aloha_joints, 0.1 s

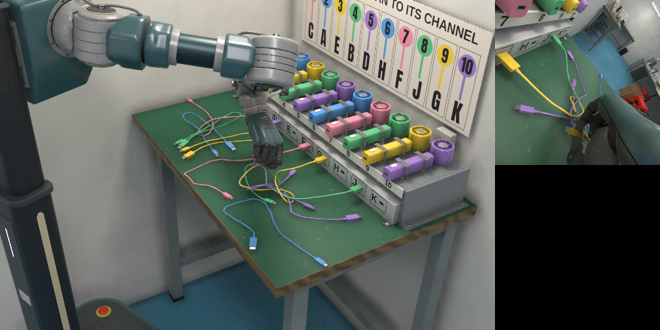R joints 80 55 -115 103 -109 98 -22, 395 -326 50, -17 4 -98, -29 -96 1, 1, tips 18 35 106, 19 56 108, 7 45 63, -10 42 56, -22 42 51. Torso joints 757. Base. Camera -606 -1108 892, 64 54 -55, 64 -76 0
[1.392, 0.964, -2.003, 1.801, -1.909, 1.712, -0.381, 0.01, 0.018, 0.035, 0.106, 0.019, 0.056, 0.108, 0.007, 0.045, 0.063, -0.010, 0.042, 0.056, -0.022, 0.042, 0.051, 0.757, 0.000, 0.000, 0.000]

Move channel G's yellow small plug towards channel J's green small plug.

[1.401, 0.981, -2.002, 1.837, -1.907, 1.727, -0.367, 0.00, 0.018, 0.042, 0.102, 0.020, 0.047, 0.103, 0.007, 0.045, 0.063, -0.011, 0.042, 0.056, -0.021, 0.042, 0.051, 0.757, 0.000, 0.000, 0.000]
